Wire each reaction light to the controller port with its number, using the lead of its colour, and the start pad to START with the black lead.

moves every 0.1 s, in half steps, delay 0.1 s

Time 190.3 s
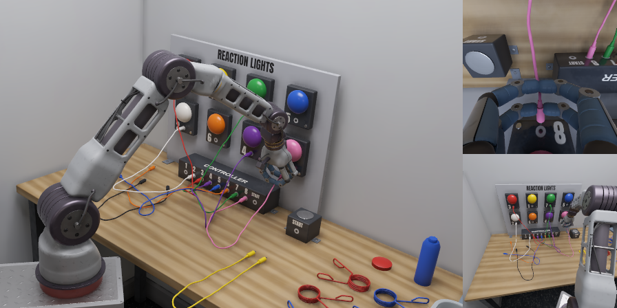C524 R555698643520595525422500563000t519494629i518505629m482511629r482489629e470599581

R515492520
R513492514
R506490509
R505484506t499520484
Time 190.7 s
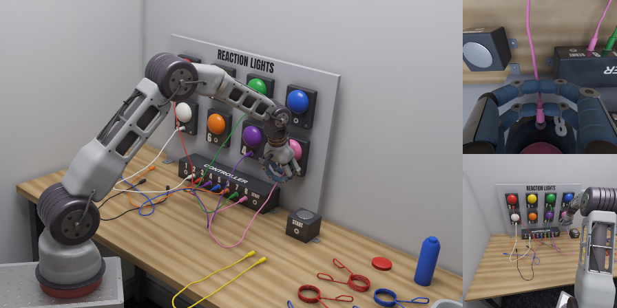C524 R557697646520595524423500564000t519494629i518505629m482511628r482489629e472601582

R506478509
R508476510
R511478512
R513482514m500470475r500530475
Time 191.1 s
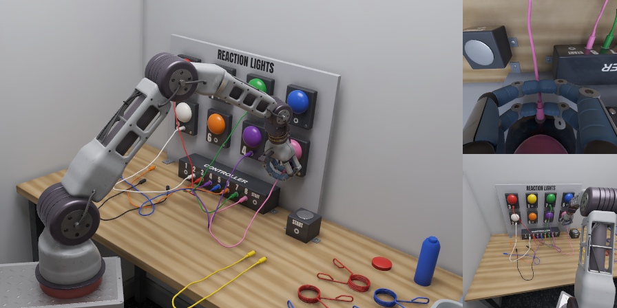C524 R558694647520595524423500564000t518494630i518505630m482511630r482489630e472601583

R511488512
R510490514
R510490514
R509492511
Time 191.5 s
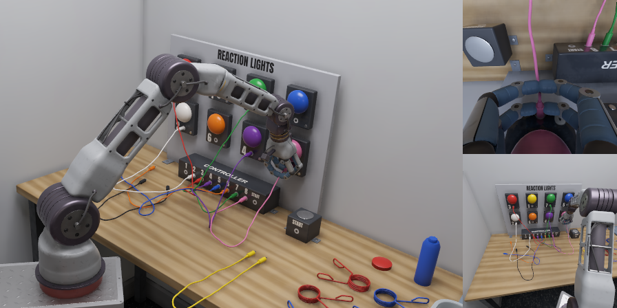C524 R558694647519595523423500564000t518494630i518505630m482511630r482489630e472602583

R502492504
R496494495
R495494494
hold
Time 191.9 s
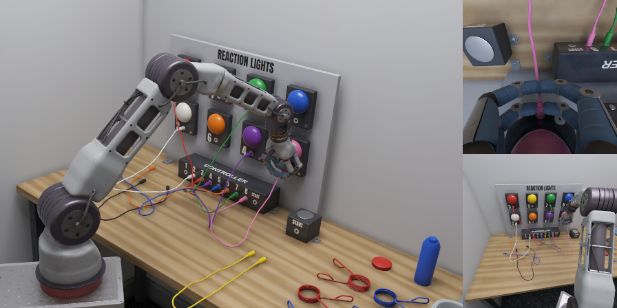C524 R558693647520595524423500564000t518494630i518505630m482511631r482489631e472601583

Ri500470473m500470473r500531473
hold
hold
hold
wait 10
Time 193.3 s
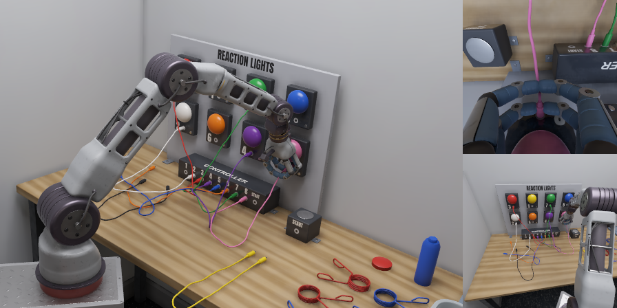C524 R558693647520595524423500564000t518494630i518505630m482511631r482489631e472601583

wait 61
Rt501520483
hold
hold
hold
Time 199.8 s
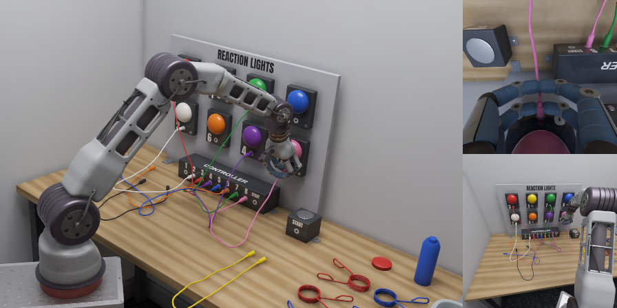C524 R558693647520595524423500564000t518494630i518505630m482511631r482489631e471601582

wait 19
R504494505i500471473
R507496507t500514488i500478481m500476480r500524480
Rt500500497i500496494m500491493r500509493
R502492501t500488501i500511500m500506499r500495499
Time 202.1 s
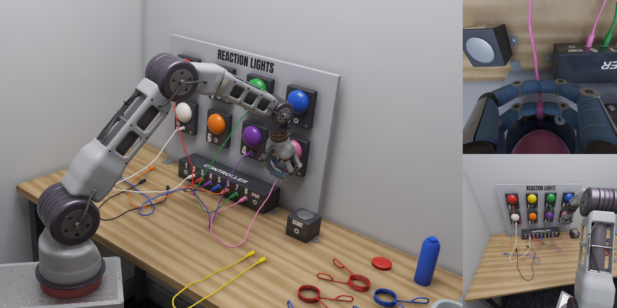C524 R558693647520595524423500564000t518494630i518505630m482511631r482489631e472601583

R489478488500500500500t500488501i500514501m500508500r500492500
R472468466498500503500t500488502i500515502m500509501r500491501
R452472440495500504500t500495501i500507501m500505501r500494501
R438482424494502505500t500499500r500498500
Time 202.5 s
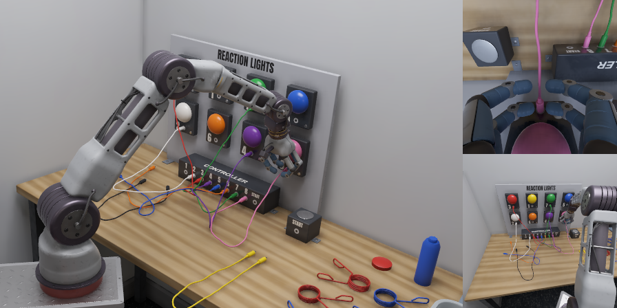C524 R555688643519595523423500564023t518480631i518519631m482519631r482481630e467595578

R431494414493502507500t500501500i500499500
R432504412492502509500r500501500
R436514410490502508500
R441522409490500508500
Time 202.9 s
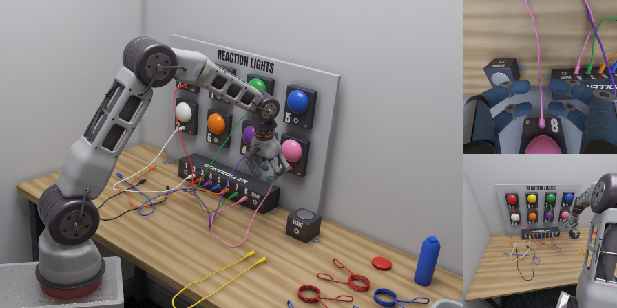C524 R540688625515597518424500565023t518481631i518519631m482519631r482481630e456587568

R448532406490500508500
R455540406492502509500
R463546409492502509500
R468550410490502508500
